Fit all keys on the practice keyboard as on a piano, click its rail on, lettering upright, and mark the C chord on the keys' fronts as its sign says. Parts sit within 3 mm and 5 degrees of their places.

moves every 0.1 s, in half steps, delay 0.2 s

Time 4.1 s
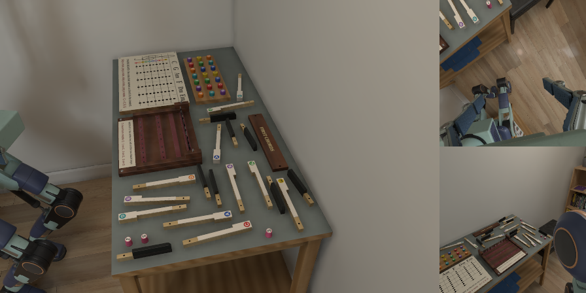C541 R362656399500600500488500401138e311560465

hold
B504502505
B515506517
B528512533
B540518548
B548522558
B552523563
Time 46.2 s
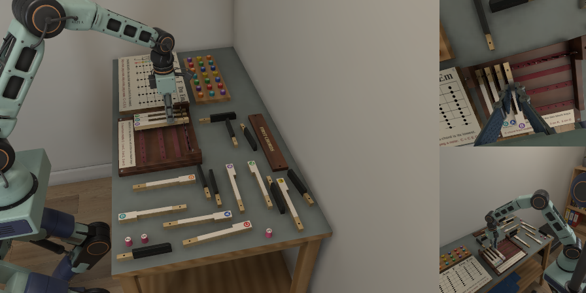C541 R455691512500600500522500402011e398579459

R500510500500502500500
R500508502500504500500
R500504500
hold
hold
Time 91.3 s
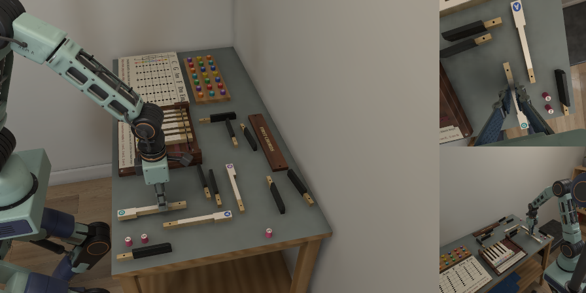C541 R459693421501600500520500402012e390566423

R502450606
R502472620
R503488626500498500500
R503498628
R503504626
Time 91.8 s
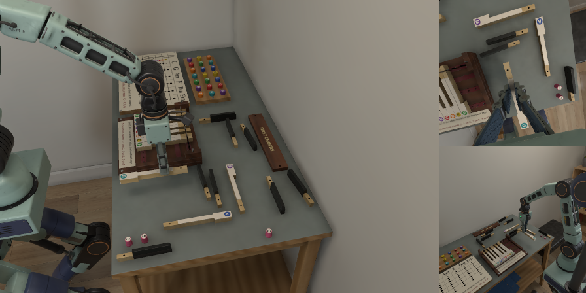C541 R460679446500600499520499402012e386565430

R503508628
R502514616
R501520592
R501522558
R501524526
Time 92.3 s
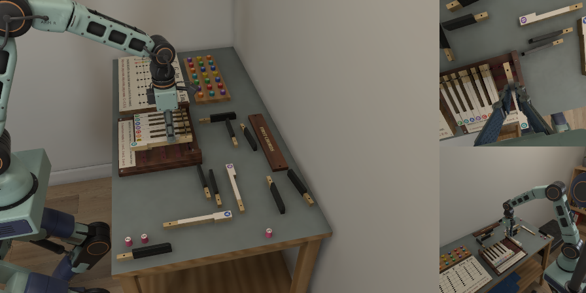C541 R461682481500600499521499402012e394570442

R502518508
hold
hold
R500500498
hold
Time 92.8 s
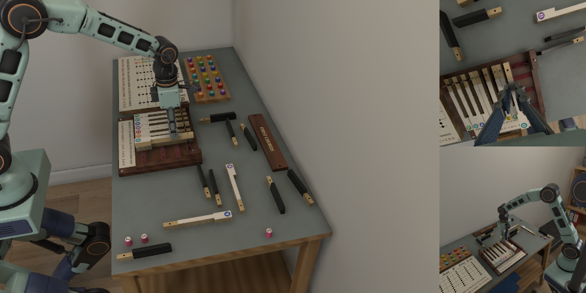C541 R461686485501600500521499402012e396572444

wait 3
R500500500500498500500
R500504500500496502500
R500508498
R500510500
R500510500
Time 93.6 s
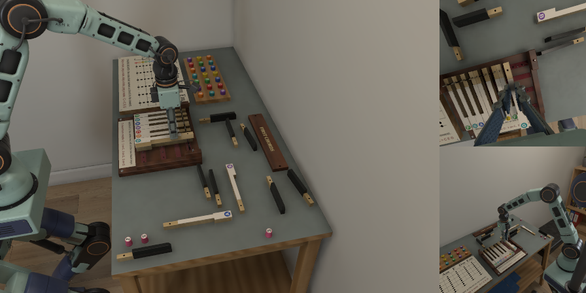C541 R461686485500600500523500403012e397572444

R500510500
R500510500
R500510500
R500512500
R500512500
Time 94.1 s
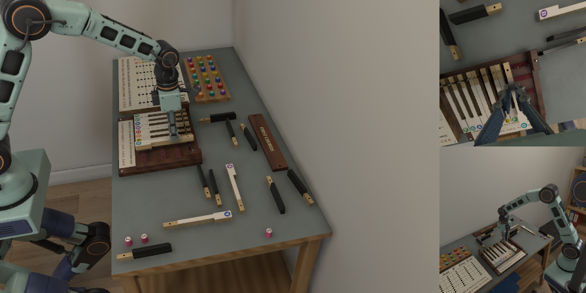C541 R461689485500600500523500403012e398573445

R500510500
R500510500
R500510500
R500512500500502500500
R500510502500504500500
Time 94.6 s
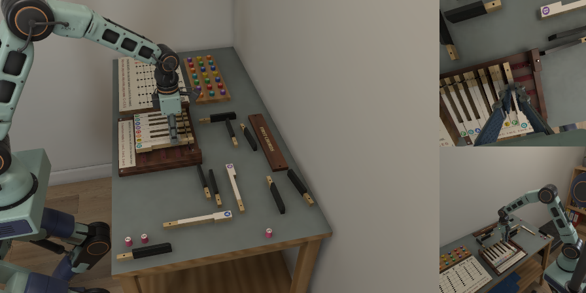C541 R461692485500600500523500403012e399574445

hold
R500500500
hold
hold
R500500500500500500512
hold
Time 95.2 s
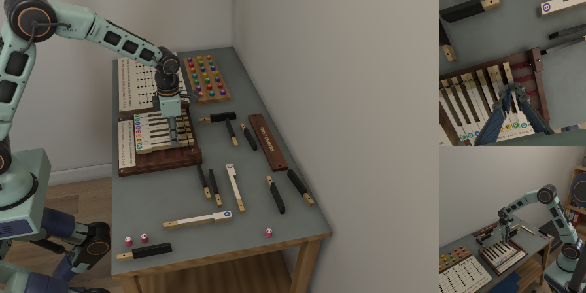C541 R461694485500600500521500402012e400574446

hold
hold
R500492498500502500500
R500480494500506500500
R505472480500522500500
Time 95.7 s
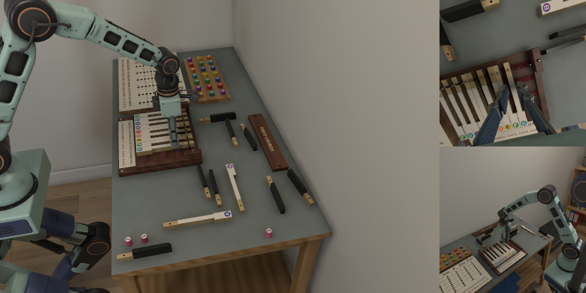C541 R461694485500600500521500402024e399574446

R508474460500546500500
R511480442500570500500
R514488429500586500500
R518494421500596500500
R518498419498596500500
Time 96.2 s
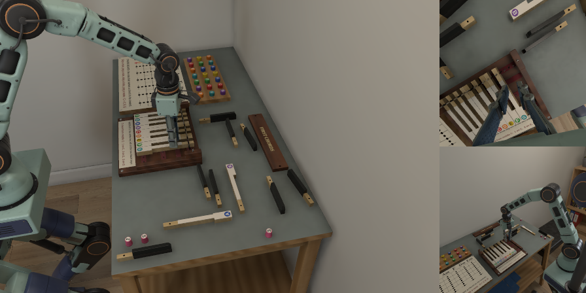C541 R463687474500600500479500402024e395570442

R518500417498598500500
R516500419500598500500
R516500417500598500500
R516500419498598500500
R516500421498598500500
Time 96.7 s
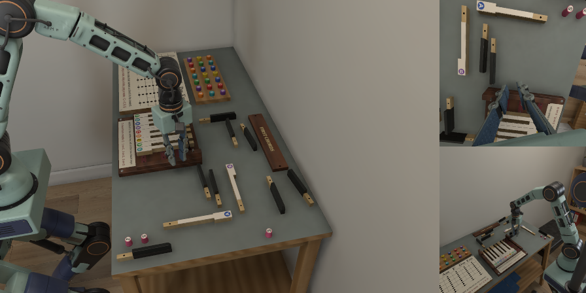C541 R468687452500600500409500459024e394570439

R516500421498598500500
R516500419498598500500
R516500419500598500500
R516502419500598500500
R518506421498598500500
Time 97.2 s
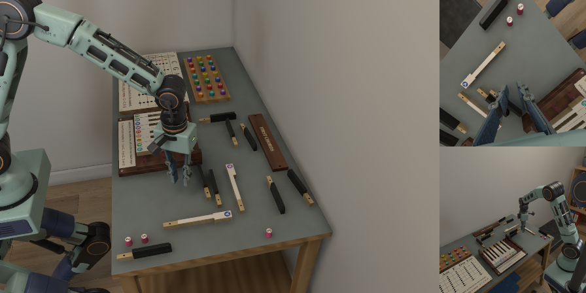C541 R472687430499600499413499549024e398571438

R518514427498590500500
R513520441500572500500
R508522458500550500500
R503524484498522500500
R500520494
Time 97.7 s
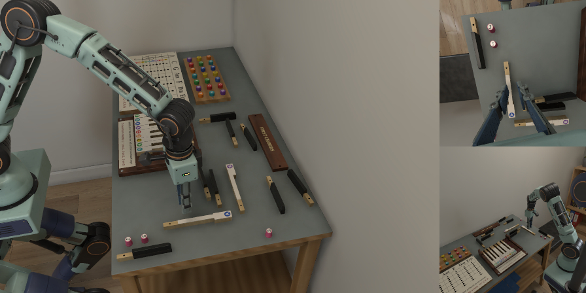C541 R476690411499600501474499597024e406576438

hold
R500502500500500498500
hold
hold
hold
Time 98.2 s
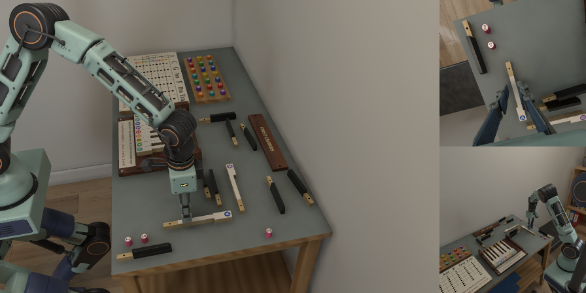C541 R476693409499600500480500598024e407577438

hold
R500508502
R500518502
R500522502
R500520500
R498520500
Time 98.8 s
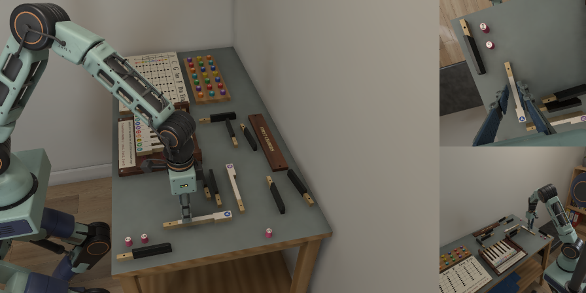C541 R476696410499600500480500598024e408578438

R498520500
R500514502
hold
R500500500
hold
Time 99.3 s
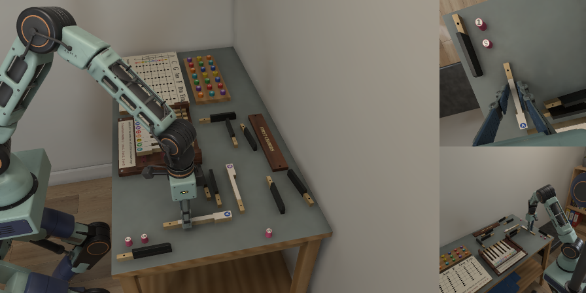C541 R476700410499600500480500598024e410579439

R500500500500500500476
hold
hold
hold
hold
hold
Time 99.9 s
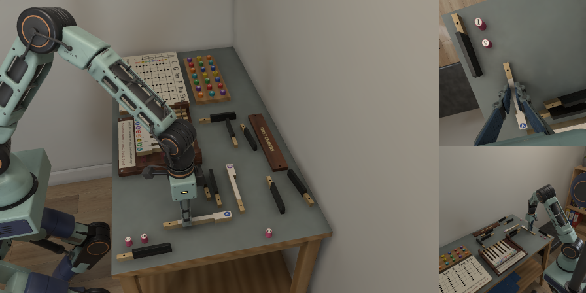C541 R476700410499600500480500598012e410579439

R500498500
R500484500
R500468500
R500444504500494500500
R497426512500482500500
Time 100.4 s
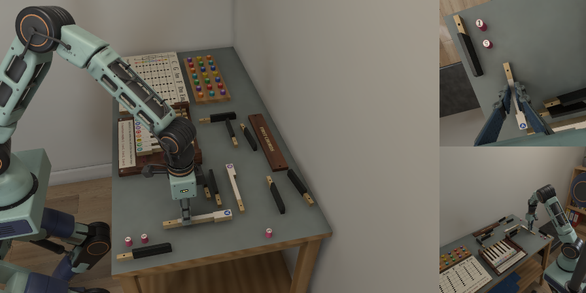C541 R476697410499600500480500598012e408578439

R492426534500454500500
R489438556500428502500
R487460565498412502500
R486480569500406500500
R486494571500406500500
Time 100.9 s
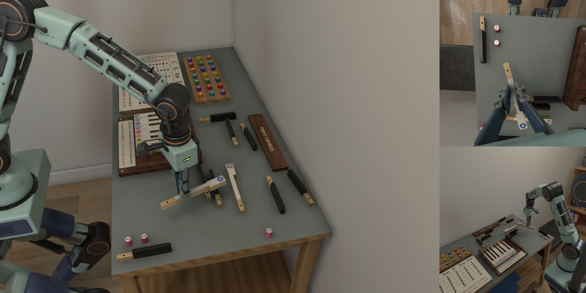C541 R474680421499600499435500576012e397571438

R486498571500406500500
R484500571502404500500
R484500569502406502500
R486500571502406502500
R486500573502406500500
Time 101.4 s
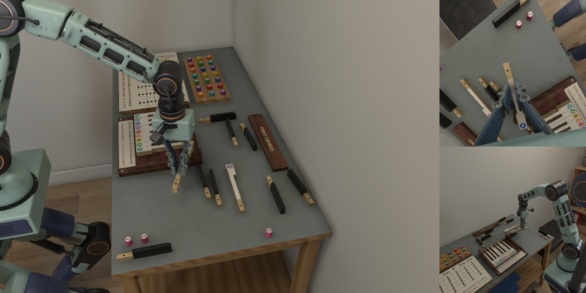C541 R470679440500600499400500495012e392568438

R486500571502404500500
R484500571500404500500
R486502571500406500500
R486502571502406500500
R486506571502406500500
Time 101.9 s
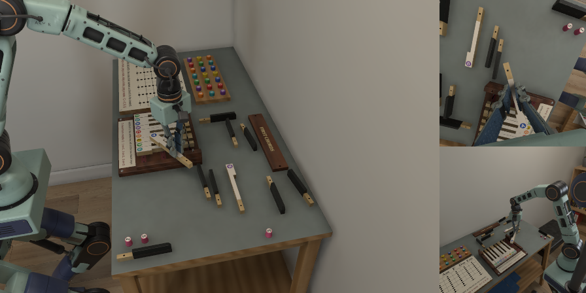C541 R466679460500600499442499418012e391568439

R484508569502406500500
R487516559502422500500
R492522544500440500500
R495524526500466500500
R497522510
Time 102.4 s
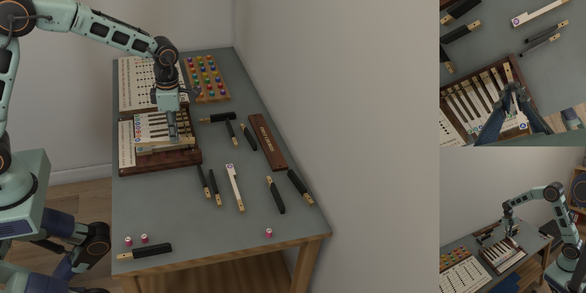C541 R463683477500600500515499401012e394570442

R500514502502498500500
hold
R500500498500500500500
hold
hold
R500498500
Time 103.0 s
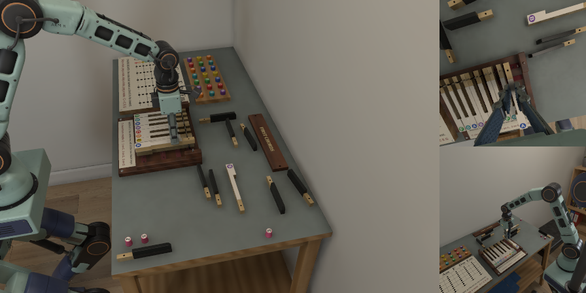C541 R462686478500600500521500402012e395571443

hold
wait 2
R500502500
R500504500498498500500
R500506500
R500508502
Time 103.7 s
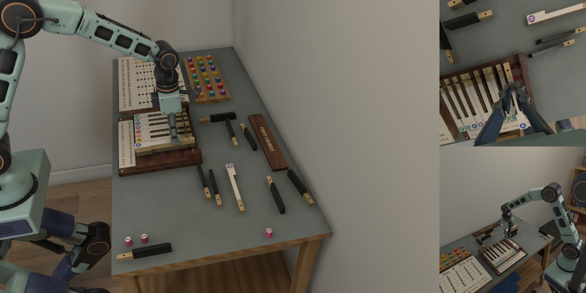C541 R462686478500600500522500402012e395571443

R500510500
R500510500
R500510500
R500510500
R500512500
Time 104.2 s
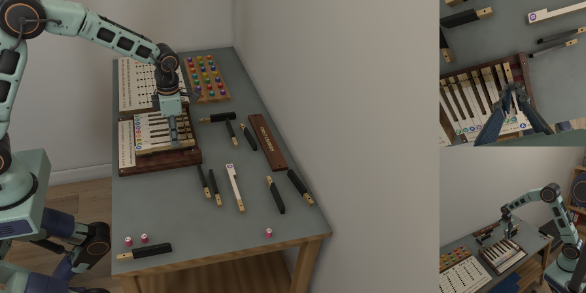C541 R462689478501600499522499402012e396572443

R500512500
R500510500
R500510500
R500510500
R500510500500502500500
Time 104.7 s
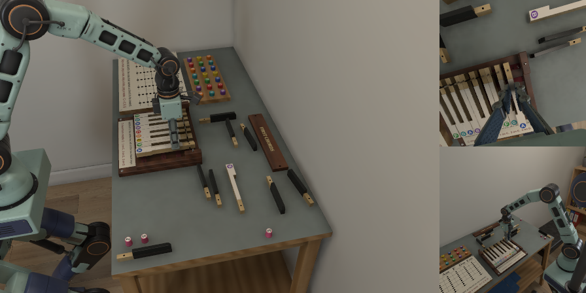C541 R462692478501600499522499402012e397572444

R500508500
hold
hold
hold
R500500500500500500512
hold
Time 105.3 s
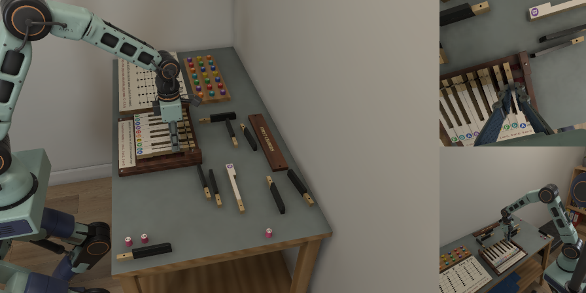C541 R462693478501600499521499402012e398573445

hold
hold
R500492500
R500476500
R513464489500512500500
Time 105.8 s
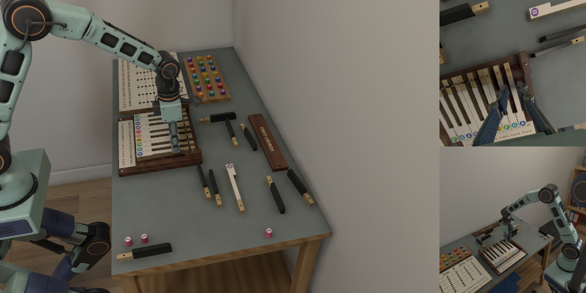C541 R463693478501600499521499402024e398573444

R534458470500532500500
R559466451500552502500
R578484434500568500500
R590498423500580500500
R588500423500580500500
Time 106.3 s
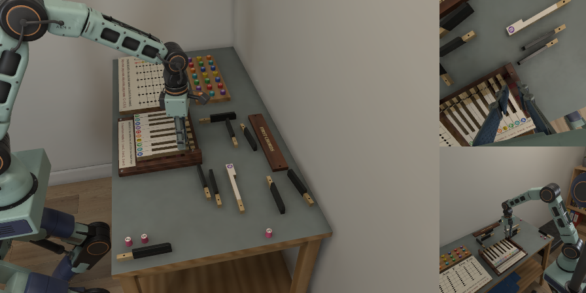C541 R474684468500600499484499401024e400574442

R592500419500582498500
R590502421500582498500
R592502421500582498500
R592506421500582498500
R578518434500570498500
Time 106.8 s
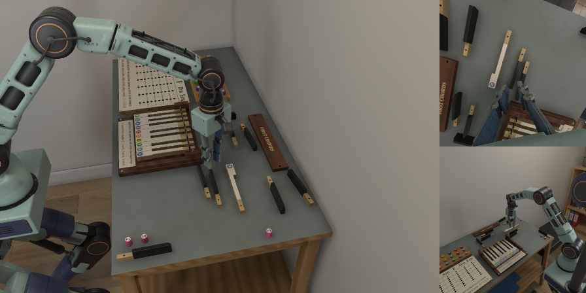C541 R499684446499600499419499441024e416585441

R559536451498554498500
R534542472498532498500
R515534489
R502520498500502498500
hold
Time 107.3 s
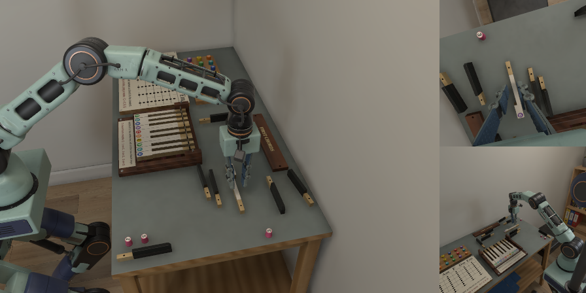C541 R512692434499600499402499479024e428598438

hold
hold
R500500500
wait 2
R498510500
R498518500
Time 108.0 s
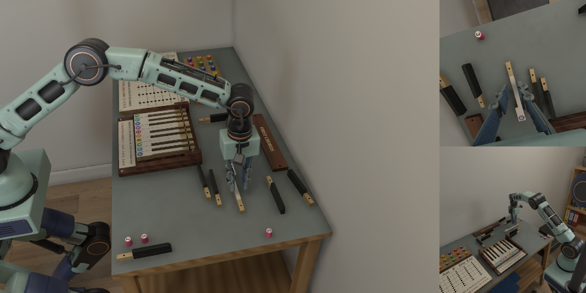C541 R512693434500600499402500479024e428598439

R498522500
R498520498
R498522498
R498520500
R500512500
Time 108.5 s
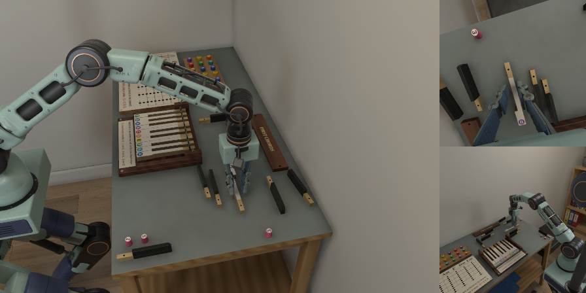C541 R511698434500600499402500479024e428599439

R500504500
hold
hold
R500498500500500500476
hold
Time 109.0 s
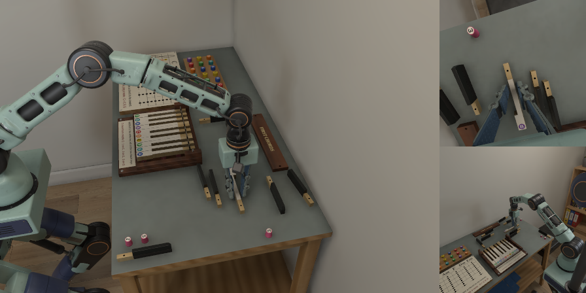C541 R511701434500600499402500479024e429600439

hold
hold
hold
hold
R500498500
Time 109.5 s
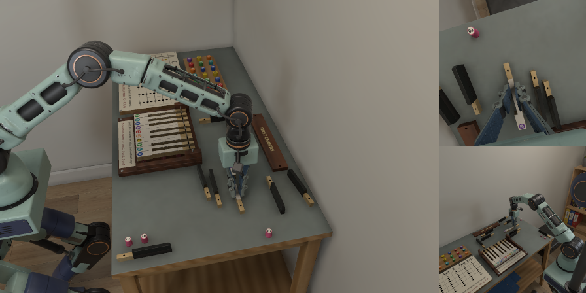C541 R511700434500600499402500479012e429600439

R500486500
R500470500
R500446502
R496428506500494500500
R473424521500474500500
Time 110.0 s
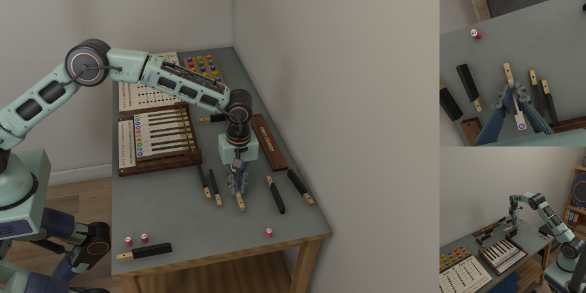C541 R511694434500600499402500479011e427597439

R448432539500452500500
R429456554500434502500
R421480560500426502500
R419496564500422502500
R419498562500424502500
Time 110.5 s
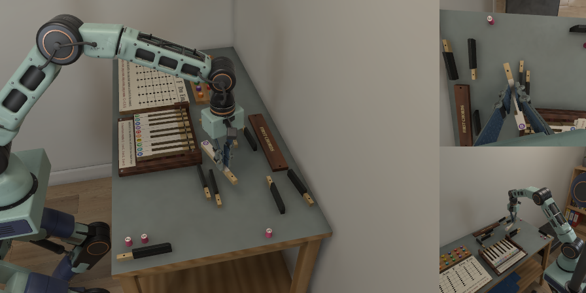C541 R497680446501600499423500436011e413582440

R419500562500424502500
R419500562500424502500
R419502564500424502500
R421508562500426502500
R435516549500438502500
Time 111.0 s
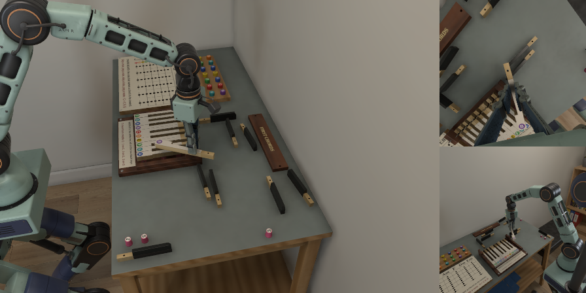C541 R475680463501600499485500401011e398572440

R452524538500452500500
R473526521502474500500
R490522507
R500512500
R500504500
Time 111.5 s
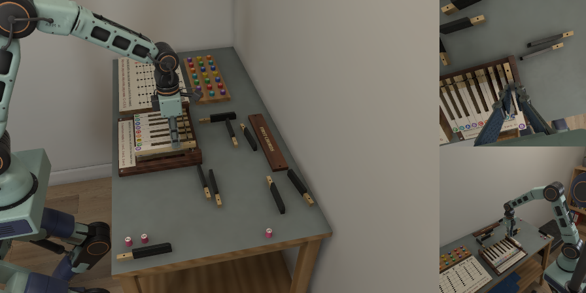C541 R464685471501600500522500402011e394570440

hold
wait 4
R502502500
R502504500500498500500
R502508500
R500510500
